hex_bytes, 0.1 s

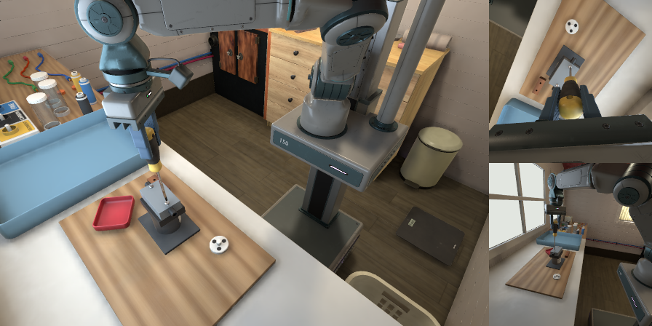R -175 316 397, 0 100 -1, -14 -1 -99, 29. Camera 616, 0 67 74, 100 0 0

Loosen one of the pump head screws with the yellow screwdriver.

7FE7FA801800802AB6D19
